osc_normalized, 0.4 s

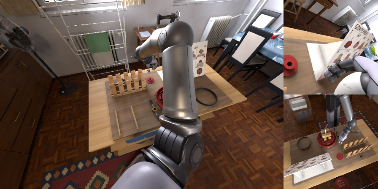R 456 -517 211, -10 -1 -100, 2 -100 1, 31, tips 12 17 104, 20 61 106, 5 61 105, -8 34 55. Base. Head -46 53. Camera 103 -55 684, 42 -43 -80, -72 -70 0

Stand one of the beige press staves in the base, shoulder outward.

[0.452, 0.143, -0.089, 0.044, -0.124, 0.819, 0.21, 0.000, 0.000, 0.000, 0.000, 0.000, 0.000, 0.000, 0.000, 0.000, 0.000, 0.000, 0.000, 0.000, 0.000, 0.000, 0.000, 0.000]
